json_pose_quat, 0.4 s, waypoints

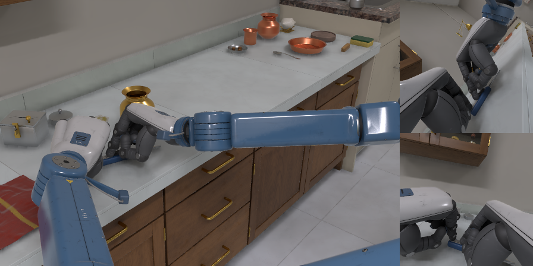R 981 220 31, 48 48 -74, 87 -13 48, 0, tips 30 63 114, 24 69 177, 8 62 105, -14 57 94, -31 55 85. L 988 266 29, 62 -27 -74, -49 60 -63, 0, tips 30 -63 114, 24 -72 178, 8 -62 106, -14 -57 94, -32 -55 85. Camera 124 649 594, 68 -55 -48, -63 -78 1
{"right": {"position": [0.981, 0.220, 0.031], "rotation": [0.001, -0.657, -0.660, -0.364], "gripper": 0.000, "thumb": [0.030, 0.063, 0.114], "index": [0.024, 0.069, 0.177], "middle": [0.008, 0.062, 0.105], "ring": [-0.014, 0.057, 0.094], "little": [-0.031, 0.055, 0.085]}, "left": {"position": [0.988, 0.266, 0.029], "rotation": [0.250, -0.361, 0.859, -0.264], "gripper": 0.000, "thumb": [0.030, -0.063, 0.114], "index": [0.024, -0.072, 0.178], "middle": [0.008, -0.062, 0.106], "ring": [-0.014, -0.057, 0.094], "little": [-0.032, -0.055, 0.085]}}

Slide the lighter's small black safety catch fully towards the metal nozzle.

{"right": {"position": [0.983, 0.224, 0.033], "rotation": [0.001, -0.658, -0.660, -0.362], "thumb": [0.030, 0.063, 0.115], "index": [0.024, 0.071, 0.178]}, "left": {"position": [0.990, 0.265, 0.029], "rotation": [0.249, -0.361, 0.860, -0.262], "index": [0.023, -0.073, 0.178], "little": [-0.031, -0.054, 0.085]}}
